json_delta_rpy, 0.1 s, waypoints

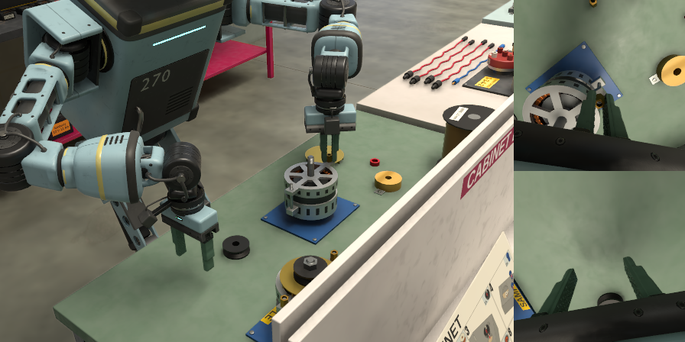R 496 -318 62, 0 0 -100, -100 -1 0, 68. L 542 85 123, 0 0 -100, 75 67 0, 12. Base. Camera 1195 -890 784, -58 64 -51, 76 65 -5

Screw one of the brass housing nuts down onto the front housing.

{"right": {"position": {"x": 0.1, "y": -0.6, "z": -0.1}, "rotation": {"roll": -0.2, "pitch": 0.2, "yaw": -0.5}}, "left": {"position": {"x": -0.7, "y": -0.9, "z": 0.3}, "rotation": {"roll": 0.4, "pitch": -0.3, "yaw": -27.0}, "grip": 0.00}, "base": {"forward": 0.2, "left": -0.5, "turn_left": 0.0}}
